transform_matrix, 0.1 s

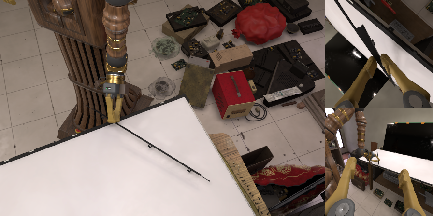R 332 -67 319, 20 98 -7, 95 -22 -22, 100. L 421 377 104, 75 30 -59, -64 14 -76, 10. Camera 837 701 1033, -49 -18 -86, -41 91 4
right matrix: 0.228 0.952 0.205 0.332 0.022 -0.215 0.976 -0.067 0.973 -0.218 -0.070 0.319; gripper: 0.100
left matrix: 0.144 -0.641 0.754 0.421 -0.945 0.138 0.297 0.377 -0.294 -0.755 -0.586 0.104; gripper: 0.010

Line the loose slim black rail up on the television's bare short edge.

right matrix: 0.228 0.951 0.207 0.332 0.022 -0.217 0.976 -0.068 0.973 -0.218 -0.070 0.319
left matrix: -0.028 -0.736 0.676 0.390 -0.935 0.258 0.242 0.428 -0.353 -0.626 -0.696 0.103; gripper: 0.000
